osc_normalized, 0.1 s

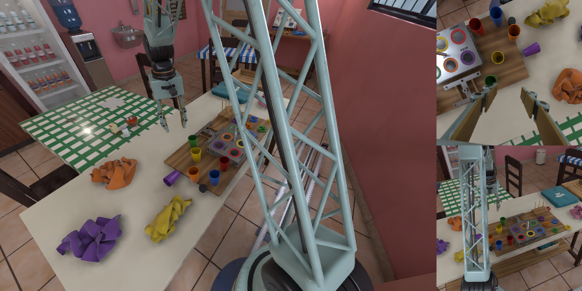R 744 129 197, -1 1 -100, -5 100 1, 70. Base. Head -22 44. Camera 56 179 700, 66 -27 -70, -38 -93 0

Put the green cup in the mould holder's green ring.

[0.001, -0.109, -0.085, 0.001, 0.000, 0.014, 0.26, 0.000, 0.000, 0.000, 0.000, 0.000]
